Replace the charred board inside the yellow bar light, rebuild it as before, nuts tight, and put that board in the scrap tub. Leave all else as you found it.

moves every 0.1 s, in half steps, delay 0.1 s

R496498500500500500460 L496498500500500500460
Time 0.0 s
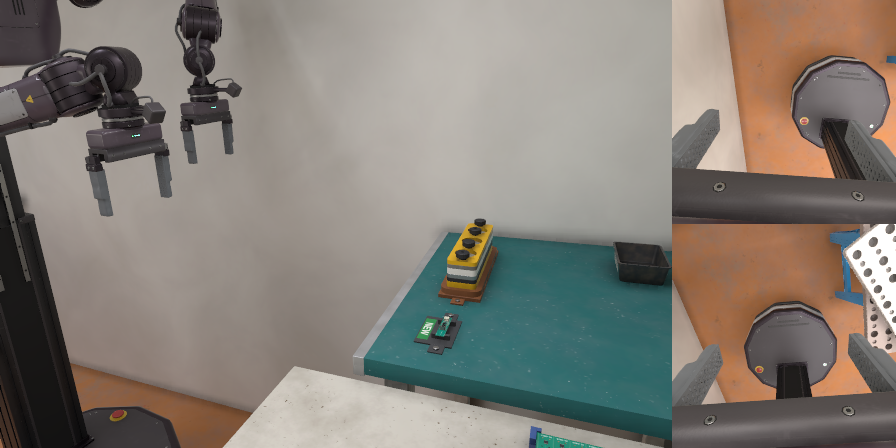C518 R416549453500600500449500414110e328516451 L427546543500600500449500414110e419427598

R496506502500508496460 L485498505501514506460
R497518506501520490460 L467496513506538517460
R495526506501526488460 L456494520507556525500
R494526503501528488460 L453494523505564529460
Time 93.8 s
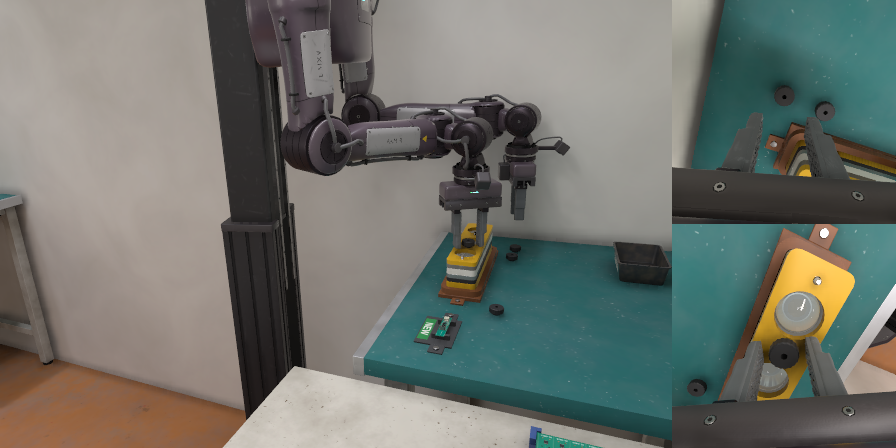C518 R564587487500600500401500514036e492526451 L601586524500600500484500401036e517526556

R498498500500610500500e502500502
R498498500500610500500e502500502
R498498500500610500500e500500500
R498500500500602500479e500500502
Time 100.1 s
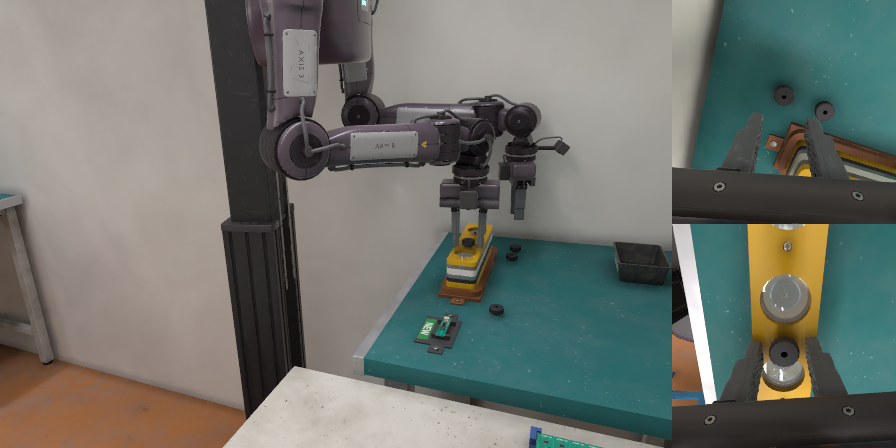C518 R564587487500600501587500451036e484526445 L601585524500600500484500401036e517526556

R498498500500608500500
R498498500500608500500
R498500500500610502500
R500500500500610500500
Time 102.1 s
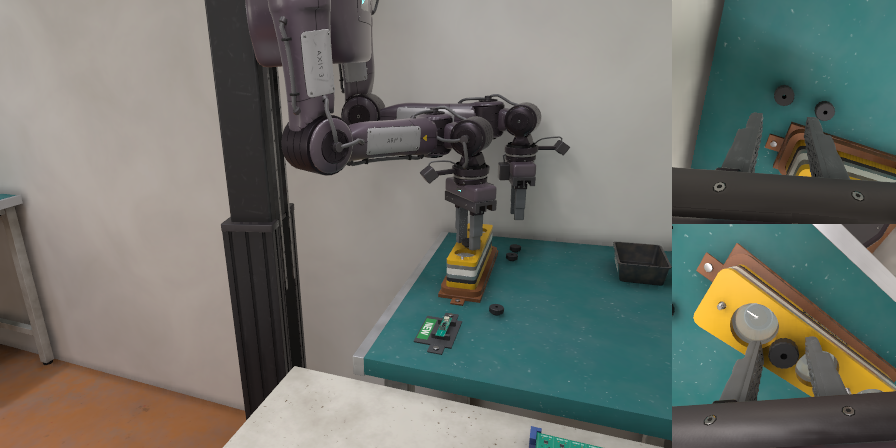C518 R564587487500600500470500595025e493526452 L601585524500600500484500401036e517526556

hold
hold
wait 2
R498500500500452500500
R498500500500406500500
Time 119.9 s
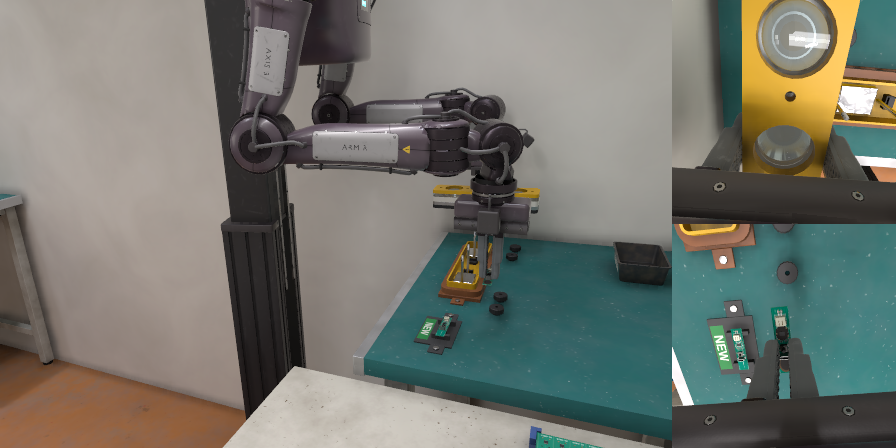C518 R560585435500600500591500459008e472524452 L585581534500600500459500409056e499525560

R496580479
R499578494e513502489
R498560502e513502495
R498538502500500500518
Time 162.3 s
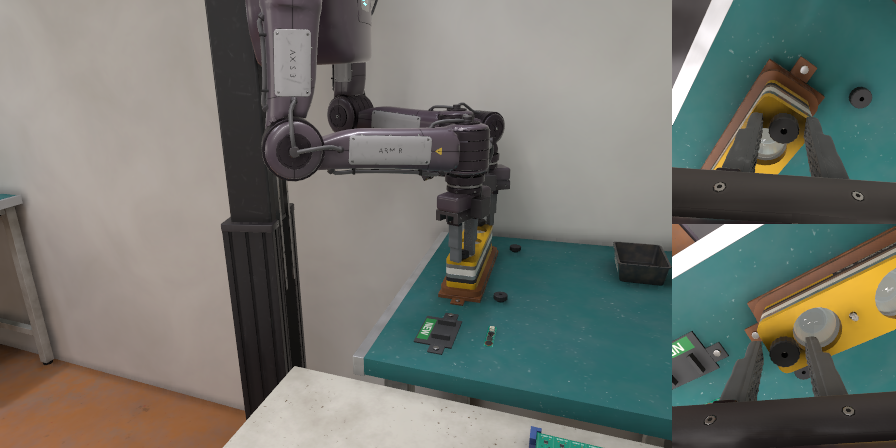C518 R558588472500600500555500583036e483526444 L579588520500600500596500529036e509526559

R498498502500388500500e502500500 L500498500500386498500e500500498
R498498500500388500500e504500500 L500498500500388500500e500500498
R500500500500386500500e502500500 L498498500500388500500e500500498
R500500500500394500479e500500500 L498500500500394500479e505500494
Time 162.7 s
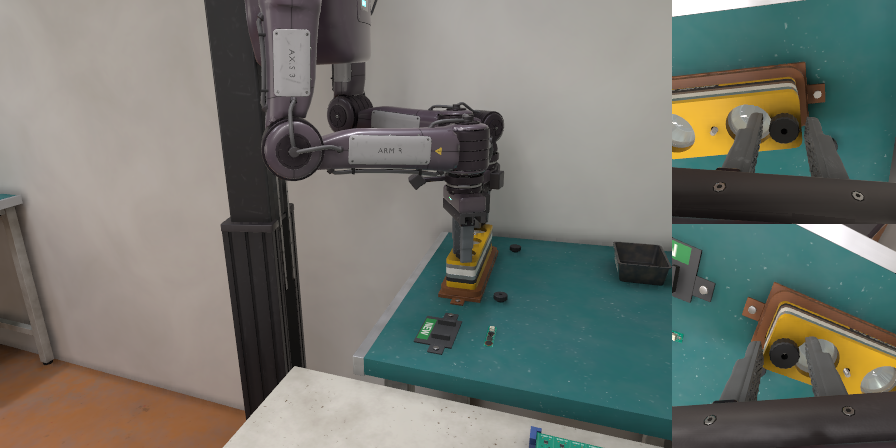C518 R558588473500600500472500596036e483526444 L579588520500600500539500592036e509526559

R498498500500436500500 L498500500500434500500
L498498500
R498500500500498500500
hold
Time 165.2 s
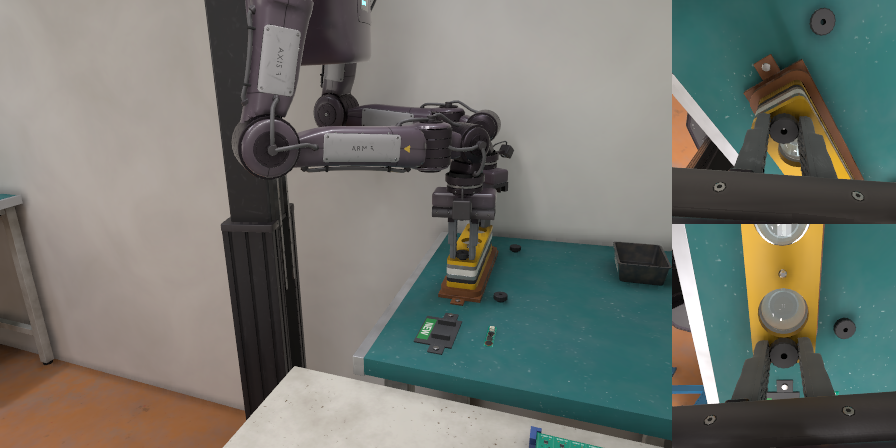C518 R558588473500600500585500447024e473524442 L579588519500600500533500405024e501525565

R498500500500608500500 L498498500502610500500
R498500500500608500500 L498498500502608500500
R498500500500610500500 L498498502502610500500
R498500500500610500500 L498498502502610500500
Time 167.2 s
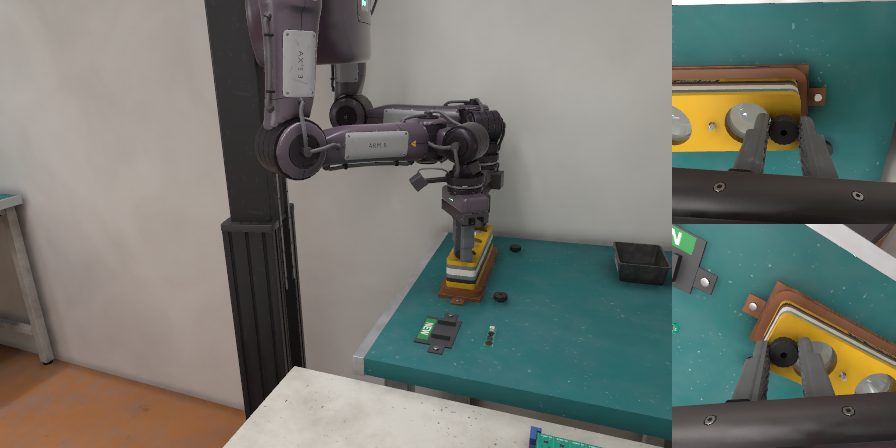C518 R558588472500600500492500600024e482526446 L579588519500600500557500582024e510526561

R498500502
hold
R498500502500504500500 L498498500500504500500
R498500502500520500500 L498498500500520500500
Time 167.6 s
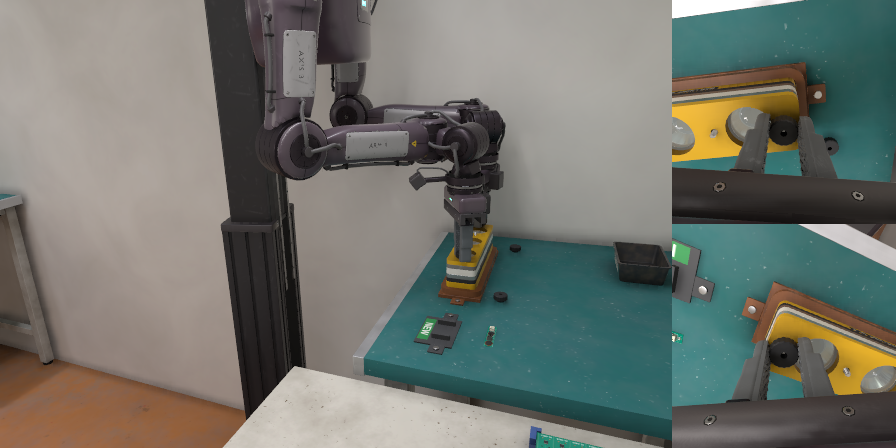C518 R558588472500600500495500600024e483526446 L579588519500600500560500580024e510526561

R498500502500536500500e502500504 L498498500500534500500e502500502
R498498502500528500500 L500498500500526500500
R496498502500512500512 L498498500500510500513
hold
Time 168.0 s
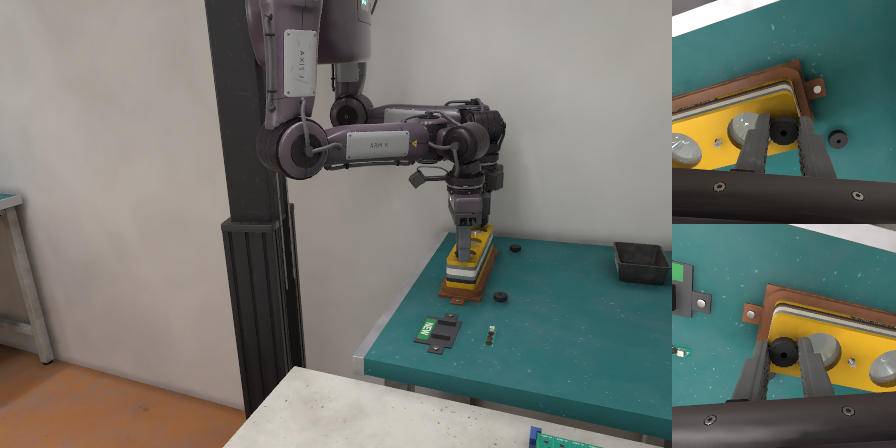C518 R558588472500600499512501599024e483526446 L579588519500600500572500569023e510526560

hold
hold
hold
L498500500
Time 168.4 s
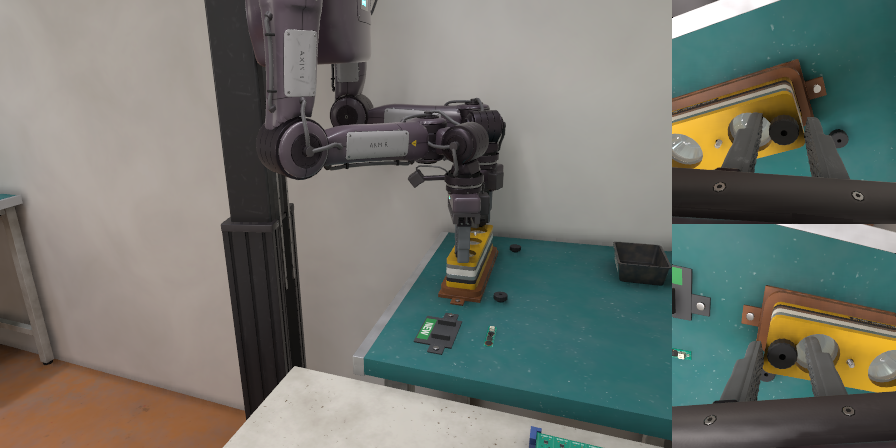C518 R558588473500600500513500599036e483526446 L579588519500600500573500569036e510526560

hold
hold
hold
R498486500500468500500 L498492500500462500500
R500472498500434500500 L498484500500422498500
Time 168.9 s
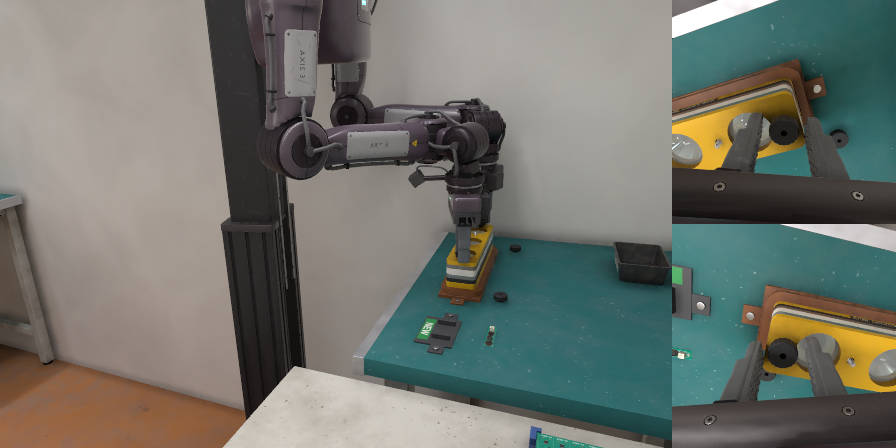C518 R558587473500600500509500600036e484526444 L579588519500600500570500572036e509526560

R515478488502416500500 L496482500500410498500
R530490479502406500500 L498482500500410500500
R536496478500400500500 L508488503500404500500
R538498480500398500500 L516496504500398500500
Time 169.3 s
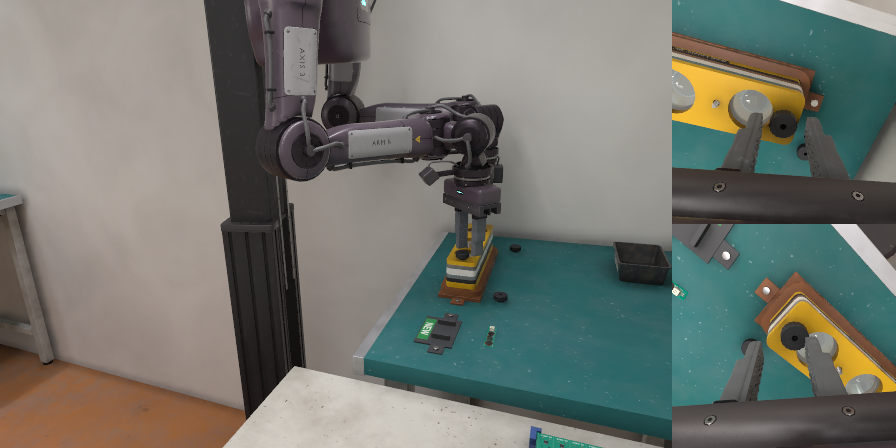C518 R563584470500600500445500584036e484526441 L579584519500600500507500600036e504526558

R538500480500400500500 L518500504500394500500
R534502479502400498500 L518498504500394498500
R528508483502400498500 L520496504500394498500
R519516488500400500500 L524498504500394500500
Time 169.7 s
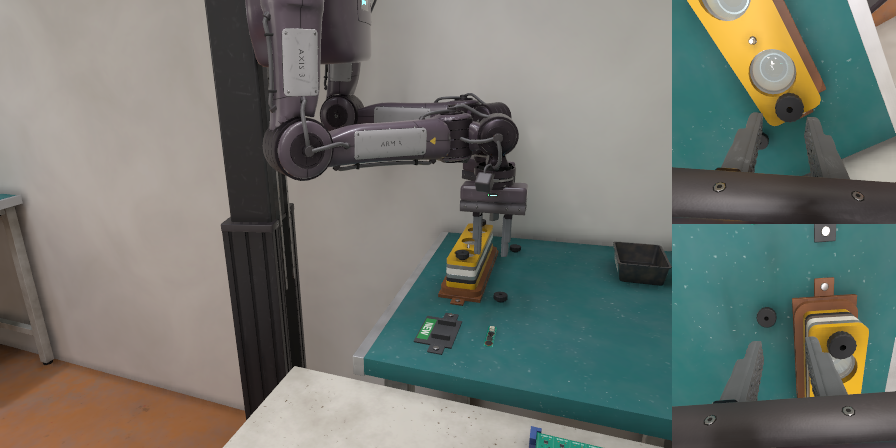C518 R571584465500600500402500520036e485526446 L584584520500600500432500573036e505526560

R513526491500400500500 L535500508500394500500
R509534495500400498500 L548504507500394498500
R502538496500404498500 L561518510500394500500
R500536498500416500500 L565532513500398500500
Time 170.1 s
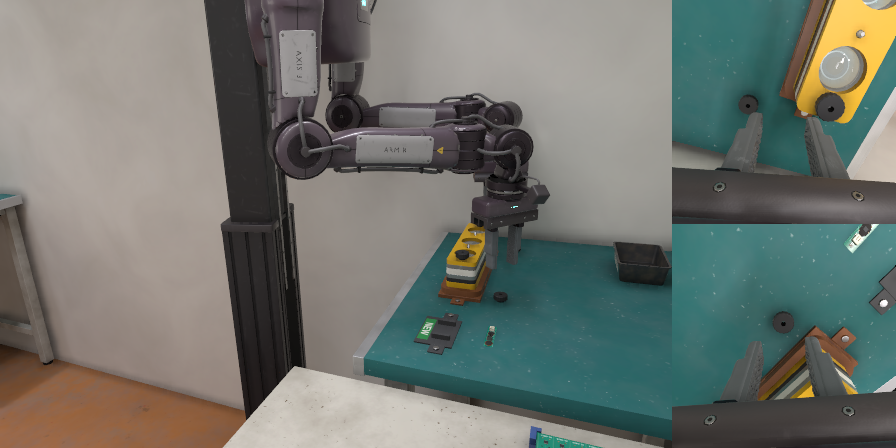C518 R574591463500600500416500446036e486526447 L593585522500600500400500499036e512526558

R498522500500450500500 L543544508502414498500
R498504500500484500500 L516548504502434498500
L500528502500464498500
L496506500
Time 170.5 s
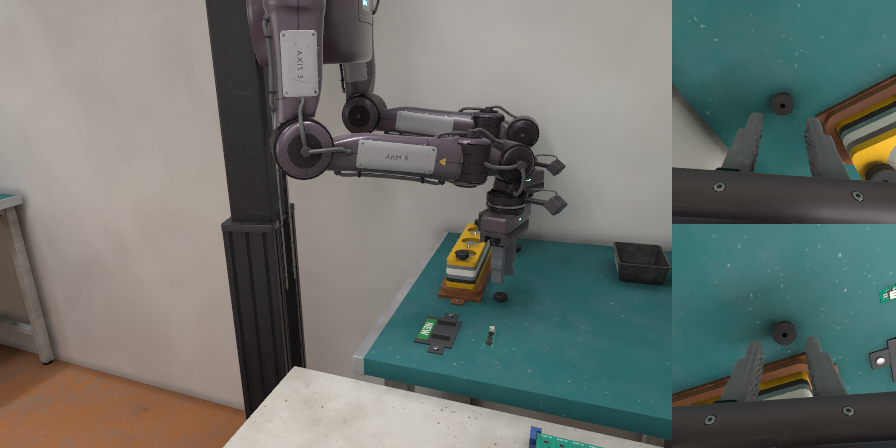C518 R575595463500600500437500422036e486526447 L601595524500600501418500443036e518526556

L498500500500500500500
hold
R500500500
hold
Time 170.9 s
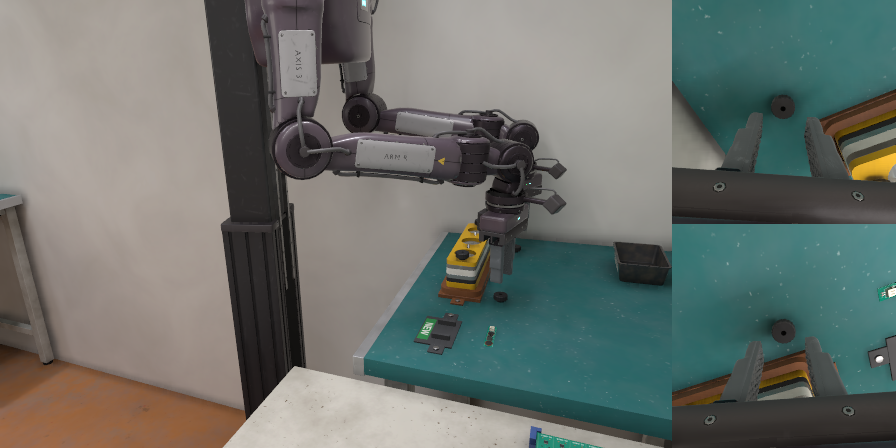C518 R574595463500600500437500423036e486526447 L601595523500600500419500441036e518526556

hold
R498526500 L498526502
R498552500 L498552502
R498552500 L498550500
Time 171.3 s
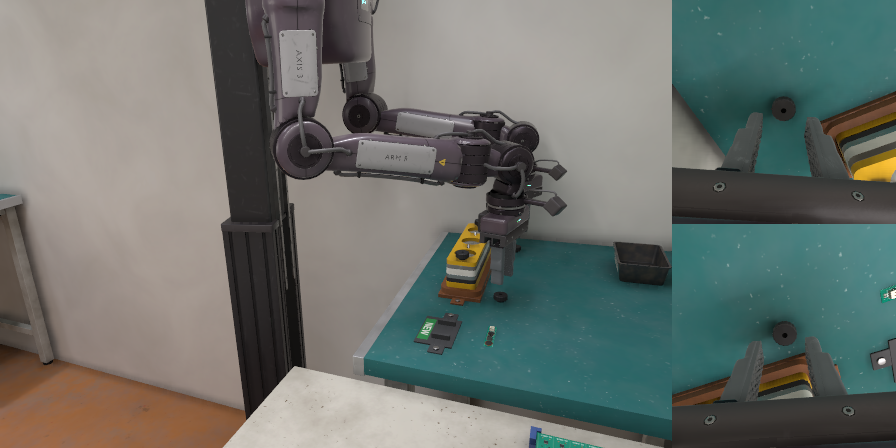C518 R574599463500600500436499423036e487526447 L601599524500600501419500442036e519526555

R498538500 L500536500e508500485
R498520500 L500520500e503500486
Le502500496
R498498502500498498500
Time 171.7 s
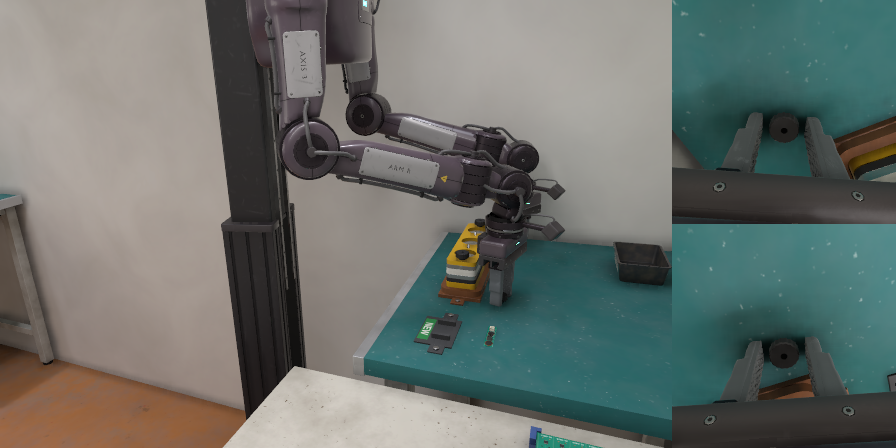C518 R574606463500600500436499423036e488527448 L602606523500600500419500442036e520526553

R498498502500498498479 L496498502500500500478
R498498500500500500500
hold
hold
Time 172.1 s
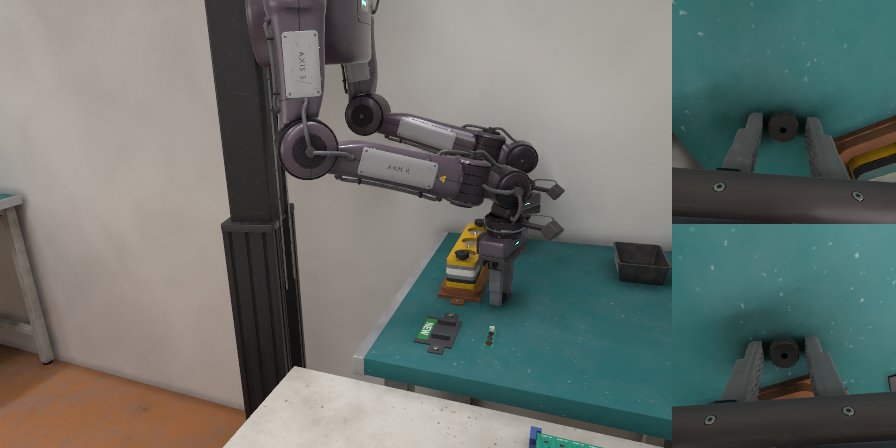C518 R574606463500600500437500422032e488527448 L601606524500600500419500442036e520526553

hold
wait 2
R498500502500500500491
hold
hold
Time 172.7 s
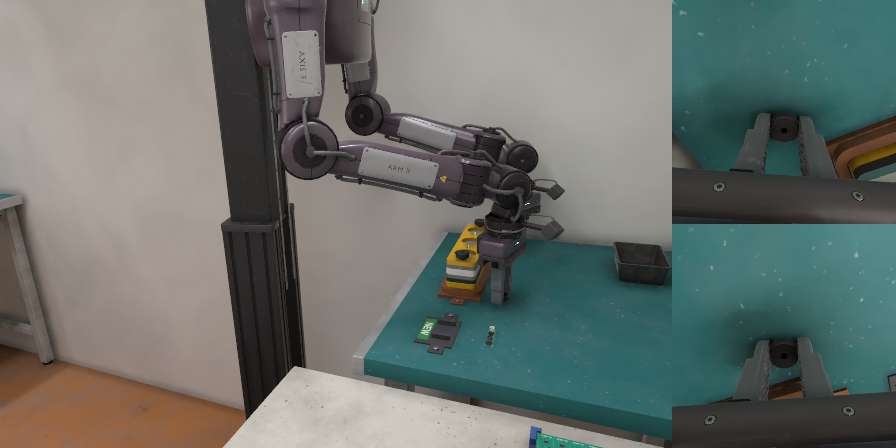C518 R574606463500600500437500422023e488527448 L601606524500600500419500442023e520526553

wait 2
R498472500500480500500 L500476500
R498446500500454500500 L500450500500494500500
R498444500500426500500 L498430500500472500500
R498456500500404500500 L496420500500454500500
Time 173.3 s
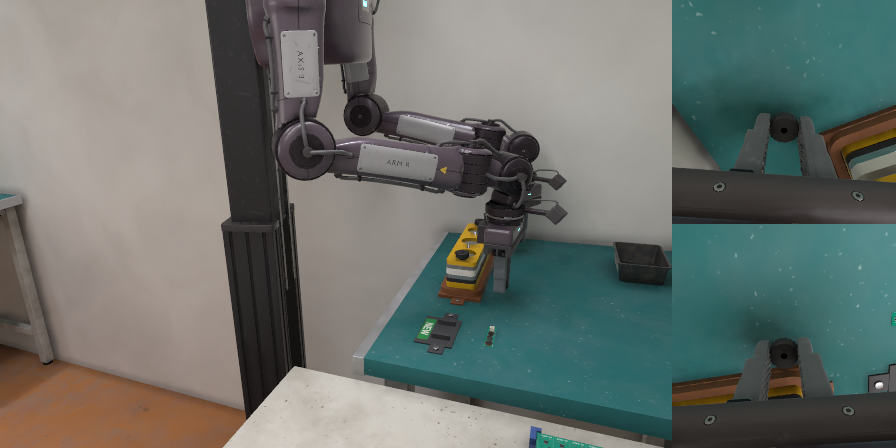C518 R574597463500600500466500406023e487527446 L602597524500600500425500434023e518526554

R498462500500396500500 L496432500500456500500
R500466498500394500500 L498452500500468500500
R500468500500394502500 L500474500500484500500
R498468502500394502500
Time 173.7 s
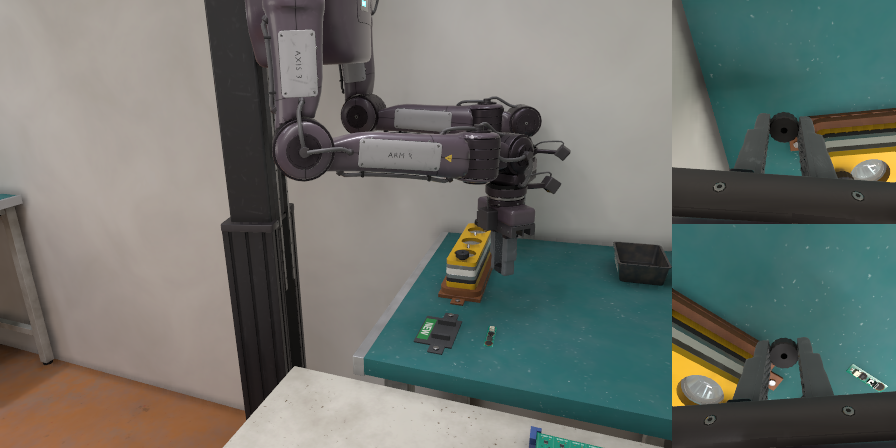C518 R574590463500600500546500411023e488527446 L601585523500600500443500418023e518526556

R496470504500394500500
R493476507500394500500e524498521
R491482511500394500500
R490486515500394502500
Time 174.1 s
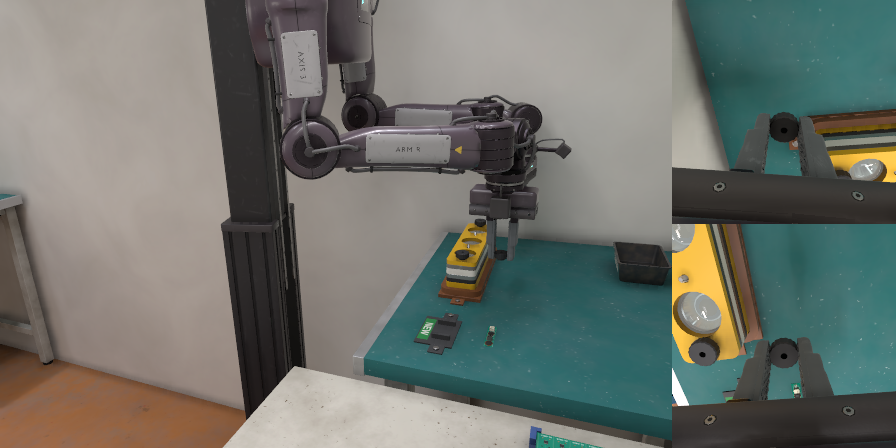C518 R573584465501600500597499474023e491526450 L601585523500600500443500418023e518526556

R488490519500394502500
R486494523500392500500e501500512
R483498526500394500500e490500501
R481500526500394500500e490500497
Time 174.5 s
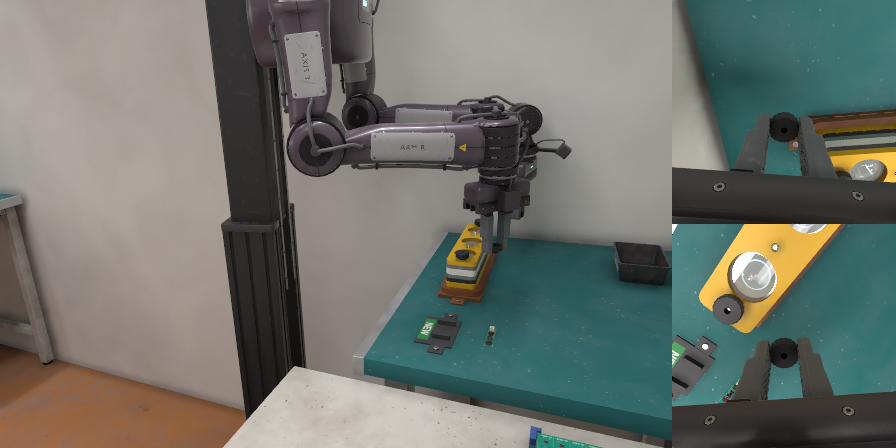C518 R571583470500600500585500553023e492526453 L601585523500600500443500418023e518526556

R481500526500392500500e492500495 L498498500500498500500
R481502528500394500500e494500495
R481502528502394500500e494500495
R481502526502394500500e496500498
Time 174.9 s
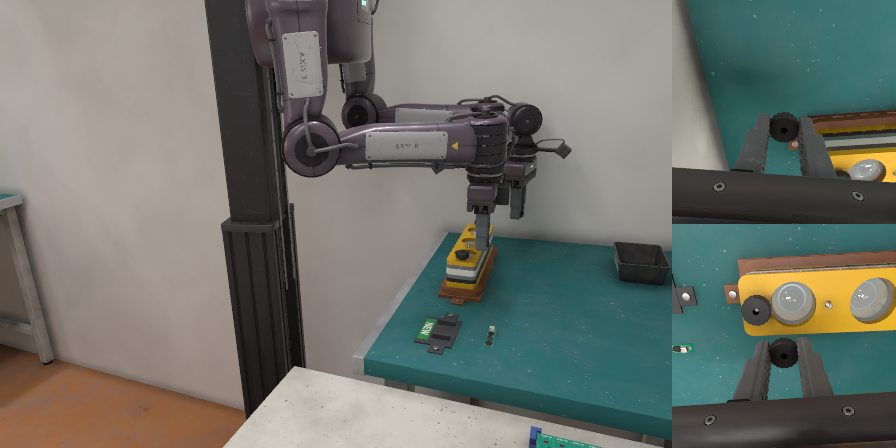C518 R567583475500600500528500596023e490526452 L601585523500600500444500417023e518526556

R483502526500394500500e498500498
R481502526500392500500e498502498
R481500528500394500500e500500500
R483500526500402500500e504500500
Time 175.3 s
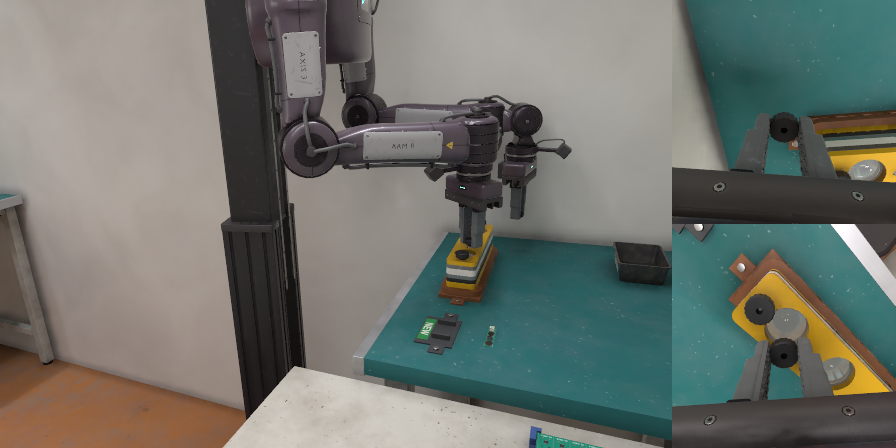C518 R563584482500600500440500580023e489526451 L601585523500600500444500417023e518526556

R490500515500440500500e504500500
R496500504
R498500500502498500500
hold
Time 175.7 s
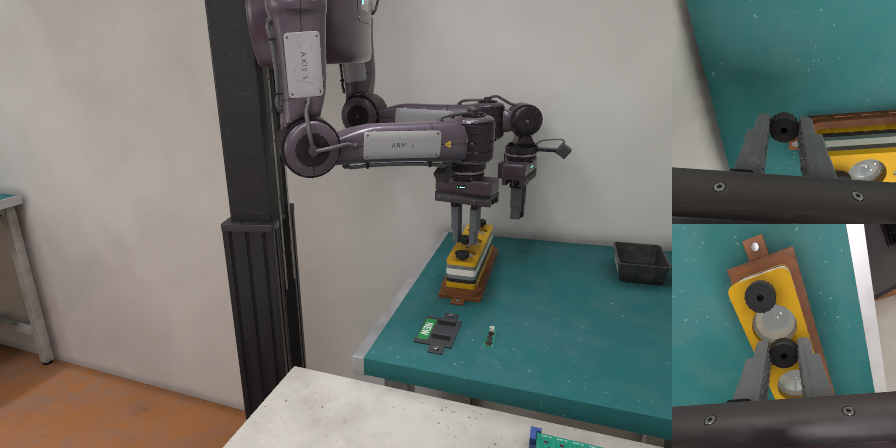C518 R562584484500600500421500561023e489526451 L602585523500600500444500417023e518526556

R498500500500500500500
hold
R500498500
R507498511
R514498520
